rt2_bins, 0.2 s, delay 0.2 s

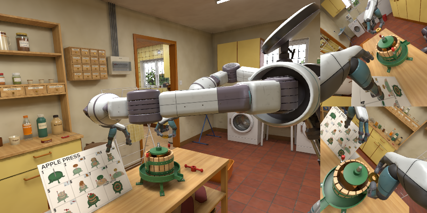R 681 193 269, 4 2 -100, 88 47 4, 20, tips 25 30 133, 25 85 135, 9 55 79. L 767 475 268, 0 -1 -100, -14 99 -1, 119, tips 21 14 152, 34 -130 153, 9 -130 154. Camera -216 1003 628, 75 -65 -14, -66 -75 -5

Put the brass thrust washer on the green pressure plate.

0 128 132 128 127 127 134 246 128 128 128 128 128 128 128 128 128 128 128 128 128 128 128 0 128 128 128 128 128 128 128 128 128
